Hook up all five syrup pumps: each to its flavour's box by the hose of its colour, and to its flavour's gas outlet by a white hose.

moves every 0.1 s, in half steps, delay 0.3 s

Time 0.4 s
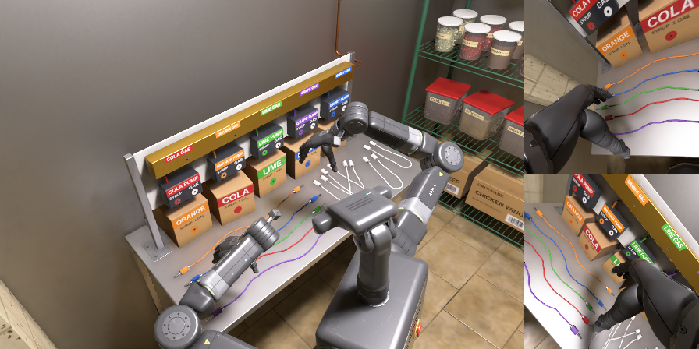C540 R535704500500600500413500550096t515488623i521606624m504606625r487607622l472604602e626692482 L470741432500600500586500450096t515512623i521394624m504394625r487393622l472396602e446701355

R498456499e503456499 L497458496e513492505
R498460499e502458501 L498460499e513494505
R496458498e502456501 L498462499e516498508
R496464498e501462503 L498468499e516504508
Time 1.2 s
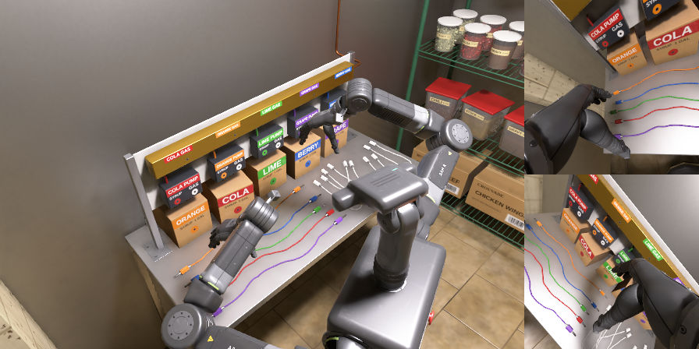C540 R535686500500600500413500550096t515488623i521606624m504606625r487607622l472604602e626673482 L470723432500600500586500450096t515512623i521394624m504394625r487393622l472396602e451701356

hold
R500496496
hold
Li499500500m500507500r500502500
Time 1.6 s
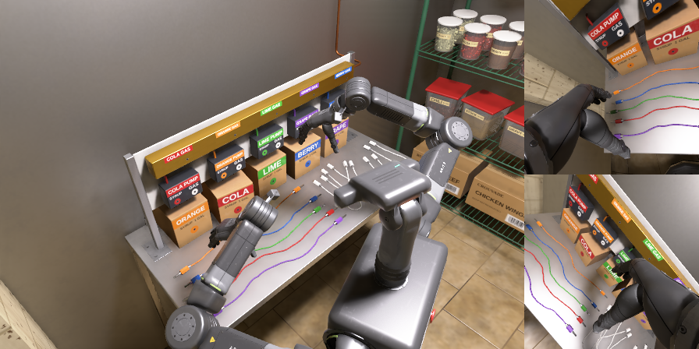C540 R535686500500600499413500550096t515488623i521606624m504606625r487607622l472604602e626672483 L470723432500600500586500450096t515512623i521394624m504394625r487393622l472396602e452704357

Li497500500m500533494r500520501l501508504
Li495500500m501555473r501552487l503537506
Lm502550457r502562457l507561486
Li497500500m502526461r502540448l506552460
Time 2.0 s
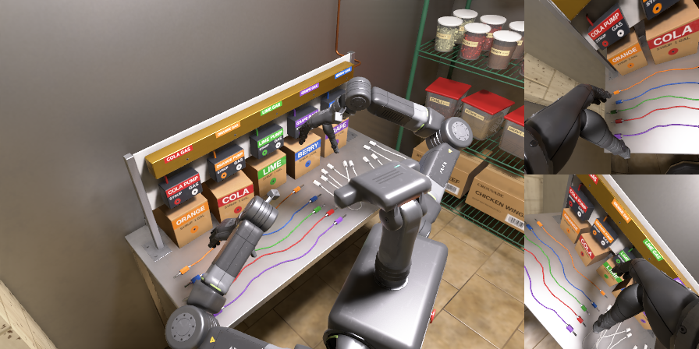C540 R535686500500600499413500550096t515488623i521606624m504606625r487607622l472604602e626672483 L470723432500600500586500450096t515512623i520394624m504399625r488395622l472396602e452704357

Lm501508479r502513462l504525456
Lm500502493r501501488l501504474
Lm500501495r500500498
Lm500500496r500500498
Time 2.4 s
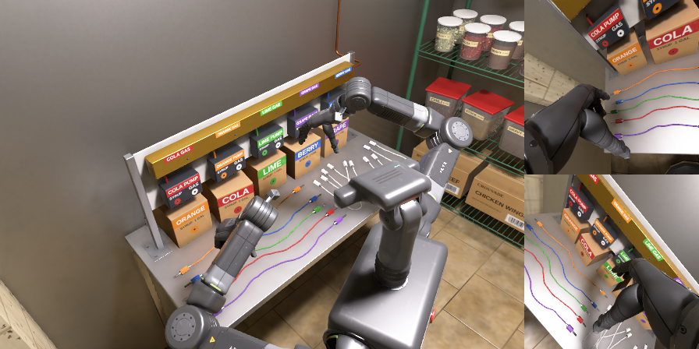C540 R535686500500600499413500550096t515488623i521606624m504606625r487607622l472604602e626672483 L470723432500600500586500450072t515512623i516395624m506456581r490460575l479461578e452704357

Ri499500500m500493500r500499500 Lr500499497l500500498
Ri497500500m500467494r500480501l501492504 Lr500500498
Ri495500500m501445473r501448487l503463506 Lr500500498l500500498
Ri495500500m502450457r502438457l507439486 Lr500500499
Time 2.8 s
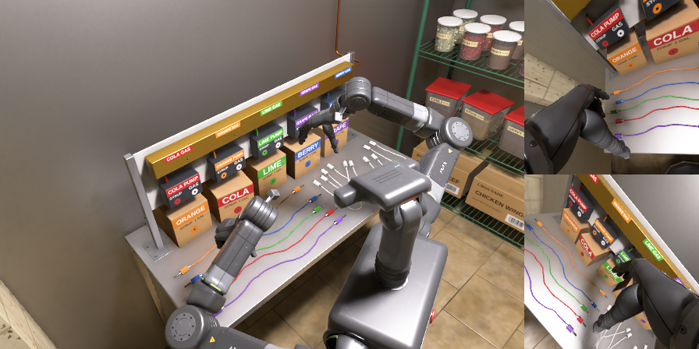C540 R535686500500600499413500550096t515488623i521606624m504606625r487607622l472604602e626672483 L470723432500600500586500450071t515512623i515395624m506457575r490460569l479462563e452704357

Rm502474461r502460447l506448460
Rm501492479l504475456 Ll500499499
Rr501499488l500496471
Rm500499495r500500498l500500492
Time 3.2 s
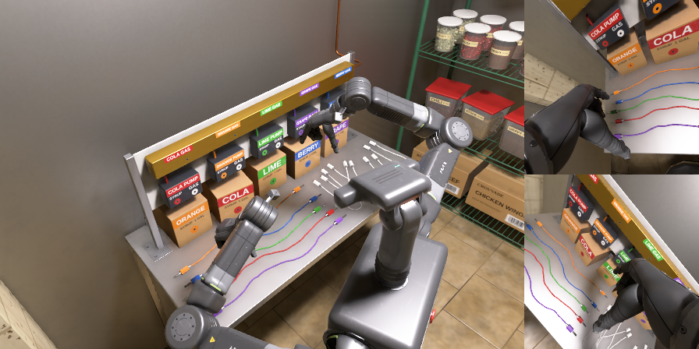C540 R535686500500600499413500550073t515488623i516605624m505547590r489544593l477551599e626672483 L470723432500600500586500450071t515512623i515395624m506457574r490460566l479461560e452704357

Rm500500496r500500498l501500498
R498502499r500500498l501500498
R494514499500504500500r500500498l500501498e493518510
R487534500499508497500r500500498e486530518
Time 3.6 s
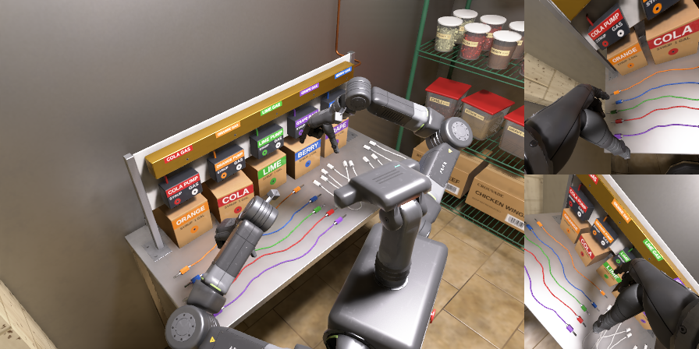C540 R535686500500600499413500550072t515488623i515605624m506543576r490540569l479538562e626672483 L470723432500600500586500450071t515512623i515395624m506457574r490460566l479461560e452704357

R480558503496512495500e476546526
R474580502496518495500e471564530
R471598499495524497500e466584532
R470604493496530500500e464598526
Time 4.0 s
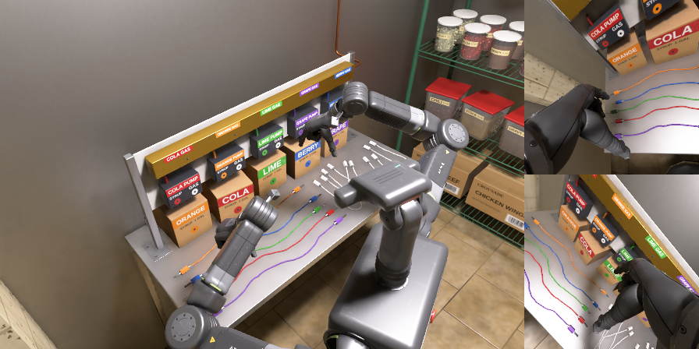C540 R534691501501600499415502553072t515488623i515605624m506543574r490540567l479539560e625675484 L470723432500600500586500450071t515512623i515395624m506457574r490460566l479461560e452704357

R471604490495534506500e467608517
R474600484495538511500e468616506
R483590480495540513500e479614493
R487578477495540518500e482608482
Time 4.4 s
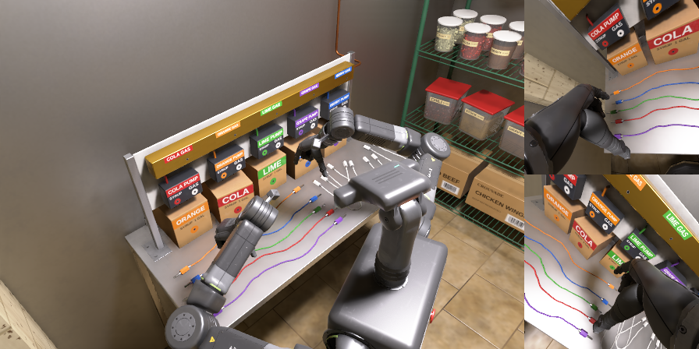C540 R529709501502600495425505566072t515488623i515605624m506543574r490540566l478539560e618691490 L470723432500600500586500450071t515512623i515395624m506457574r490460566l479461560e452704357

R493566478495538518500e490596475
R498550481495534518500e495580470
R501534485497528514500e499560475
R503520490497520510500e500538482
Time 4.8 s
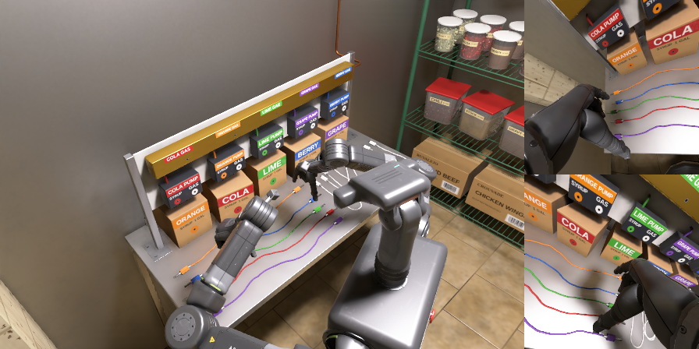C540 R524730497488599491449502586072t515488623i515605624m506543574r490540566l478539560e613714490 L470723432500600500586500450071t515512623i515395624m506457574r490460566l479461560e452704357

R501508494e500518491
hold
hold
R499498497500500500500
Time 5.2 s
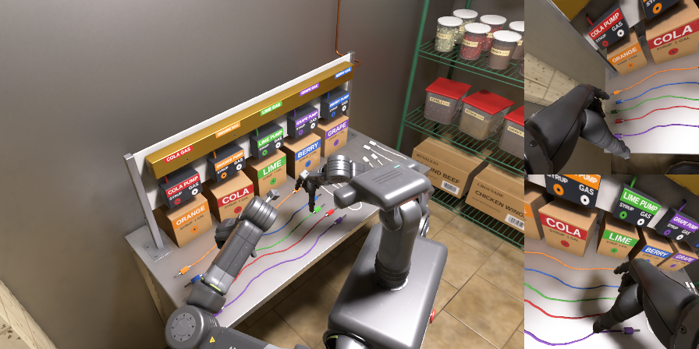C540 R524737494477597491465500594072t515488623i515605624m506543574r490540566l478539560e612727485 L470723432500600500586500450071t515512623i515395624m506457574r490460566l479461560e452704357

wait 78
R501498503500508500500t500505502i500490502 L497480487504504500500e491480486
R503498508497516501500t500511502 L494460472508508502500e478458464
R506500519496526500500i500491501e501484507 L487444451512512504500e467436433
R511504531495532502500t500505500i500495500e509474509 L482436430513516502500e467422402
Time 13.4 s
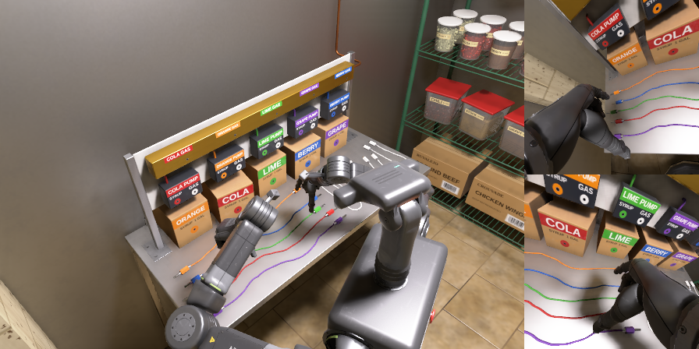C540 R524737494477597491465500594072t515488623i515605624m506543574r490540566l478539560e612728484 L470723432500600500586500450071t515512623i515395624m506457574r490460566l479461560e452704357

R515506541495536502500t500502500e511468510 L479432415513516502500e469420381
R516510548493538501500t500502500i500498500e512464511 L479434406513516502500e478448376
R516508556495540502500t499500500e504472509 L477436405513516502500e488478379
R519510559495540502500t500513501i501486501m500500498r500500499l500500498e497486505 L475438404513516502500
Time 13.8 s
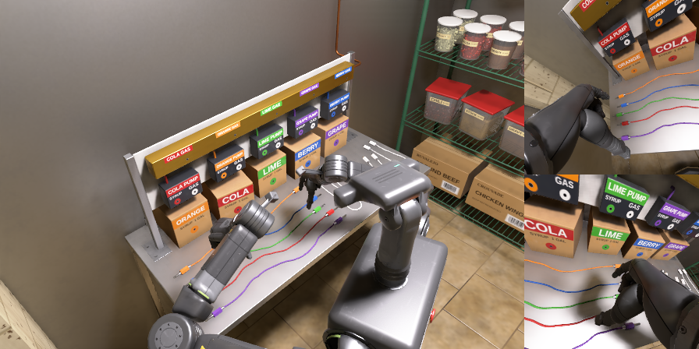C540 R525738499475597493481503598055t515498625i515594626m506543574r490540566l478539560e612725486 L467713424498600507582505443071t515512623i515395624m506457574r490460566l479461560e446692343

R519514559493540501500t500500499i500499500m501500500r501500500l501500500e500478509 L473442403513514502500
R518512561495540502500t500506500i500494500m501500500r500500499l501500500e497476510 L473440403513514502500
R519512564495540502500t500496499i500507499m500500501r500500501e492488507 L473442400513516502500
R519516564495540502500 L473444400512516504500
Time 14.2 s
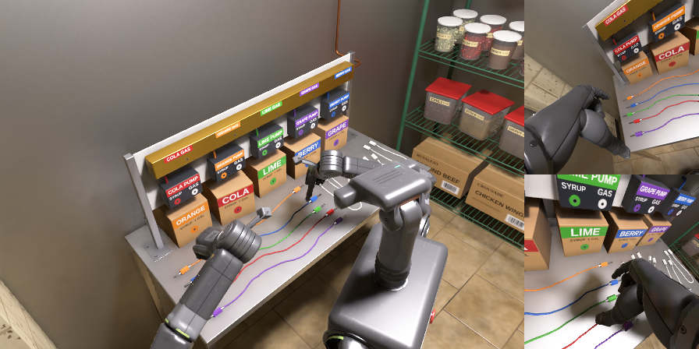C540 R528741510472596495509508599049t515502625i515588626m506543574r490540566l478539560e613720487 L462700405498599517575513435071t515512623i515395624m506457574r490460566l479461560e443685317

R520518562495538502500 L473446403510514503500e540520392
R519520564495538502500 L473446403511514501500e547522400
R518526566493540501500 L473444400513516502500
R517530563494538499500 L472446402513516502500
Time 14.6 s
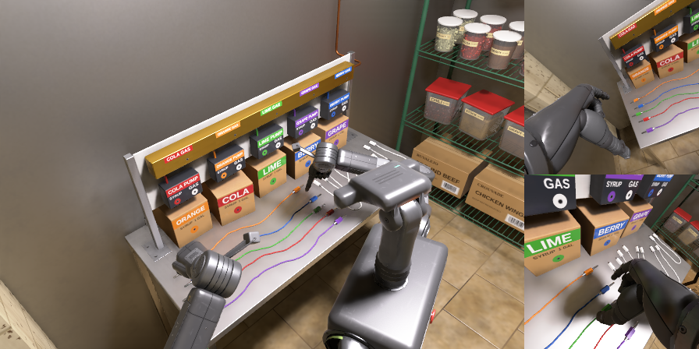C540 R532744524470595499537513592049t515503625i515590625m506543574r490540566l479539560e612718489 L457688384498597526567521429071t515512623i515395624m506457574r490460566l479461560e449687291

R517536558496536500500 L472446402513516502500
R515542553497532501500 L472448402513516502500
R510544537497520501500 L472450405514516503500
R506538519 L476456416514516503500
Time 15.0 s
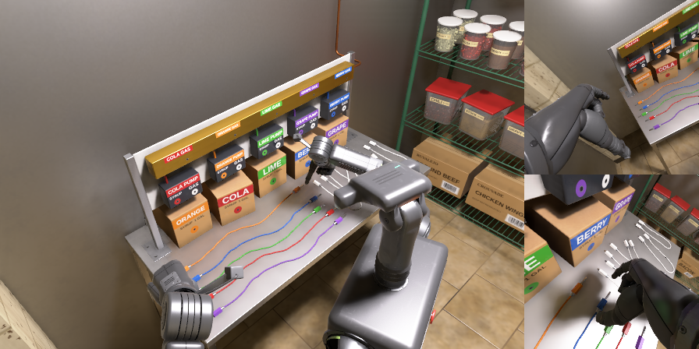C540 R536750538470595502561518577051t515502624i516591625m506543574r490540566l479539560e606721490 L452676364499594535558528424071t515512623i515395624m506457574r490460566l479461560e460690270

R503522508 L482468439512514504500
L489482465508512502500
R498500499 L494492486
L497498496502502501500
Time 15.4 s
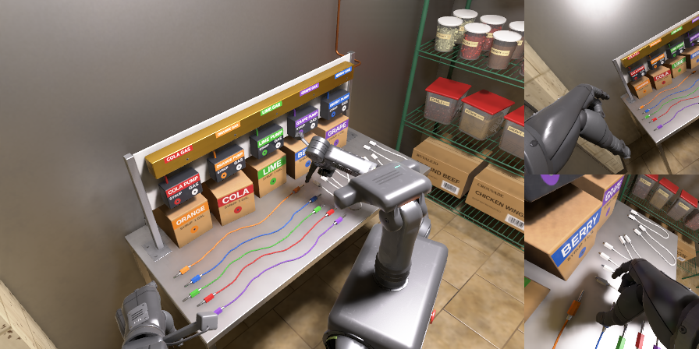C540 R539758546469595505572520567051t515502624i516591625m506543574r490540567l479539560e602725489 L446666345502590544549537421071t515512623i515395624m506457574r490460566l479461560e474690256

hold
hold
hold
R501514507
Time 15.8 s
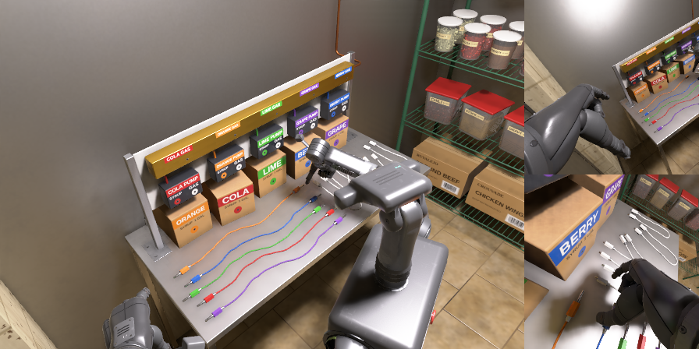C540 R539759546469595505572520567051t515502624i516591625m506543574r490540567l479539560e602726489 L445663341504588547544541420071t515512623i515395624m506457574r490460566l479461560e478689253

R502532514502502501500
R504546513 L497498501
R503548508500502500500
R500540504
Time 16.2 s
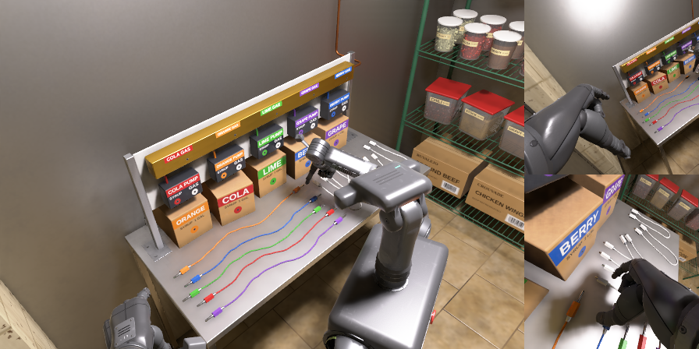C540 R539760547469595505572520567051t515502624i516591625m506543574r490540567l479539560e602726489 L445663341503588548544541420071t515512623i515395624m506457574r490460566l479461560e479689253

R499530502
R496516498
R495504497
R490502493
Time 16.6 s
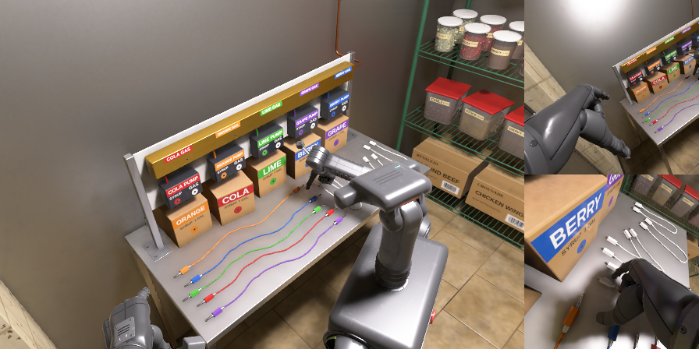C540 R540769549469595506573520566051t515502624i516591625m506543574r490540567l479539560e602729487 L445663341503588547544541420071t515512623i515395624m506457574r490460566l479461560e478689253

R488502492500500500500i499500500 L499500502
R485502490
R483502489i499498501
R487502491e496500503
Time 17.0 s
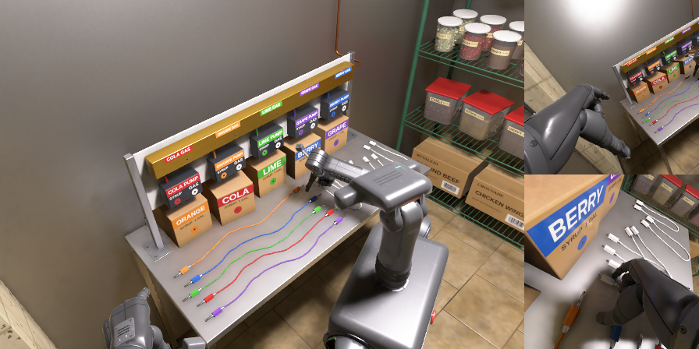C540 R539772548470595506573519566051t515502624i516593625m506543574r490540567l479539560e601731487 L445663340503588548544541420071t515512623i515395624m506457574r490460566l479461560e478689253

R492502494
Ri500496500
Ri500496500
Ri500496500
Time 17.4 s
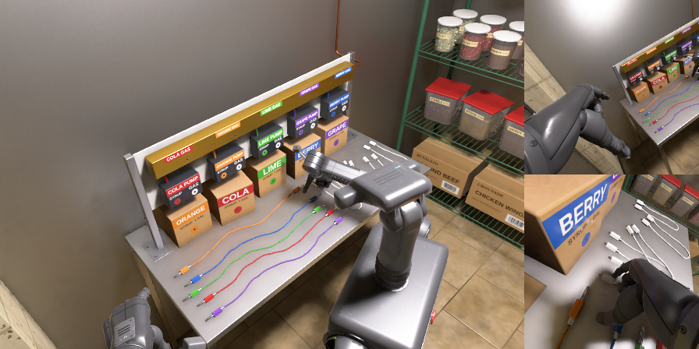C540 R536772546470595507573518566052t515502624i515595625m506543574r490540567l479539560e600731487 L445663341503588547544541420071t515512623i515395624m506457574r490460566l479461560e478689254

hold
hold
hold
Rt500501500i500497500
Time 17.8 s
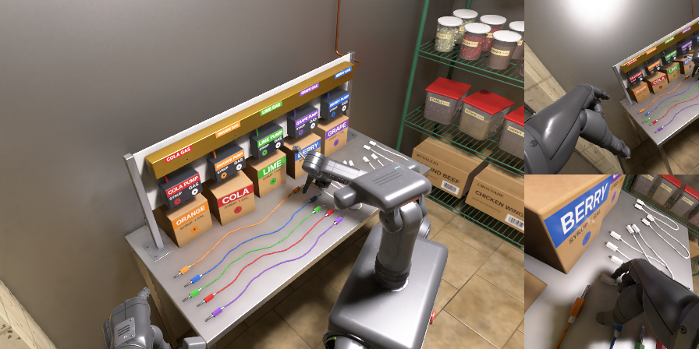C540 R536772546470595507573518566051t515502624i515592625m506543574r490540567l479539560e600731487 L445663341503588548544541420071t515512623i515395624m506457574r490460566l479461560e478690254

R501502503t500503498i500494494
R503504504t500505495i500494493
R505504507t500505492i500497492
R504506509t500503493i500497492
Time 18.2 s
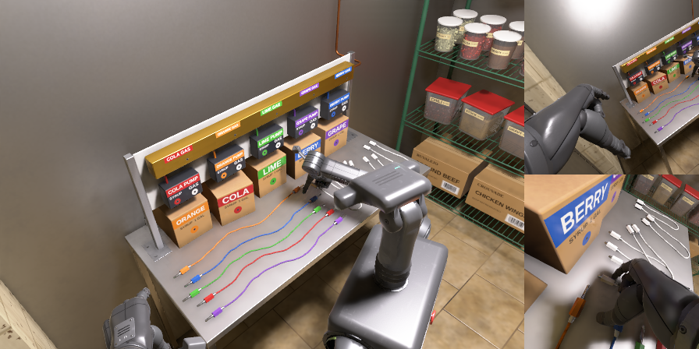C540 R536772546470595507573518566050t515502624i515591625m506543574r490540567l479539560e600731487 L445663341503588548544541420071t515512623i515395624m506457574r490460566l479461560e478690254

R504508509t500505491i500496492
R504508506t500506491i501496492
R504510506505500496500t500506492i501496495
R504512506506498492500t501505495i501495497
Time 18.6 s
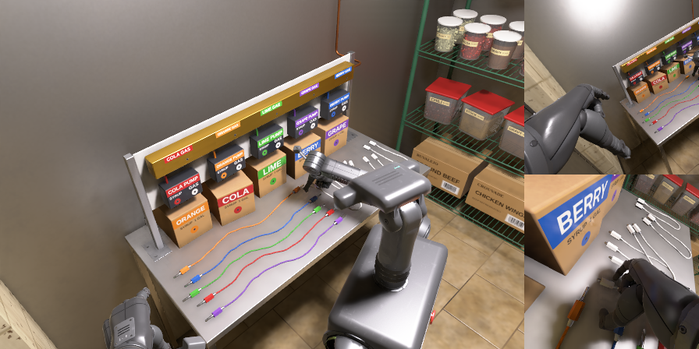C540 R537773547470595506573519566040t515508617i515583616m506543574r490540567l479539560e600731487 L445663341503588547544541420071t515512623i515395624m506457574r490460566l479461560e478690254

R502512505509498491500t501505498i501495500
R504510506510498489500t501505499i501495500
R502512505510498489500t500505500i500495500
R502510505510498489500t500504500i500495500
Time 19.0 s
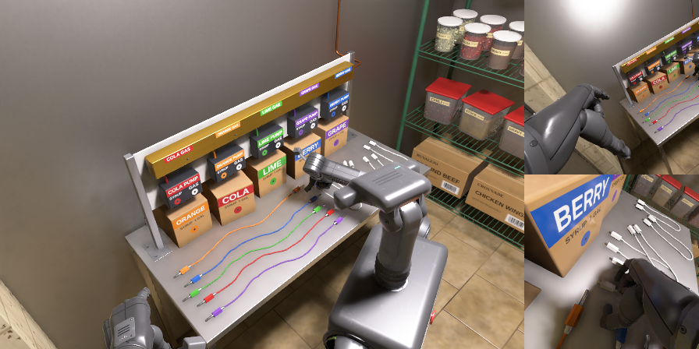C540 R538776549472596508573516567030t516516607i516577608m506543574r490540567l479539560e600732487 L445663341503588547544541420071t515512623i515395624m506457574r490460566l479461560e478690254

R504508505509498491500i500495500
R504506505507498490500i501495500
R504506505t501501500i501495500
R504506505t501504500i501495500
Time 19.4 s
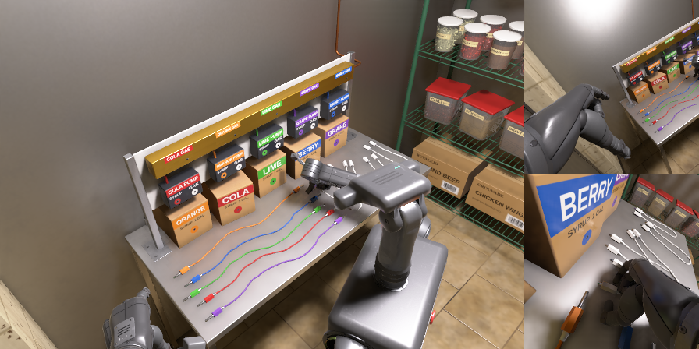C540 R539778550479597514573505569021t516522606i517571608m506543574r490540567l479539560e599733487 L445663341503588547544541420071t515512623i515395624m506457574r490460566l479461560e478690254

Ri500495500
Rt500505500i500495500
Ri500495500
Rt500504501i501495501
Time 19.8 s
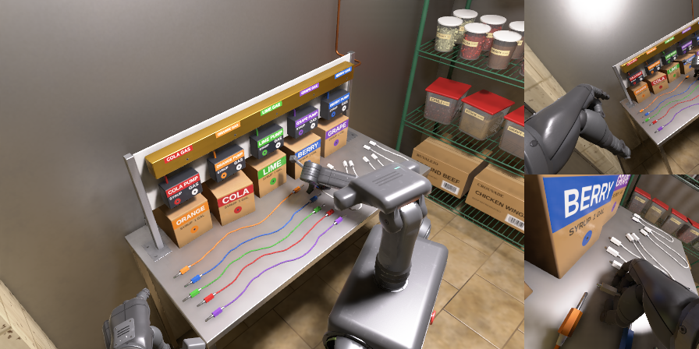C540 R540778551483597518572500569015t517524606i518564608m506543574r490540567l479539560e599733487 L445663340503588548544542420071t515512623i515395624m506457574r490460566l479461560e478690254

Rt500504501i501496501
Rt500504500i501495500
Rt500503499i500497498r500500499
Rt500508496i501492494m500500497r500500497l500500498
